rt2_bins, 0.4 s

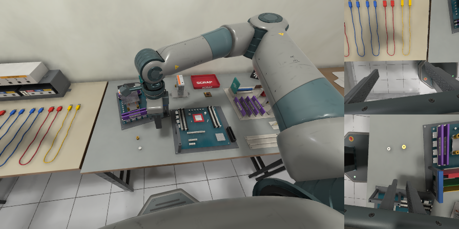R 442 -21 112, 0 0 -100, 99 -11 0, 25. L 426 492 306, 0 0 -100, 3 -100 0, 128. Base. Head -12 52. Camera 128 -13 560, 60 -13 -79, -20 -98 0

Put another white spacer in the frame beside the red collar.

0 102 181 99 128 128 128 206 128 128 128 128 128 128 0 128 128 128 128 128
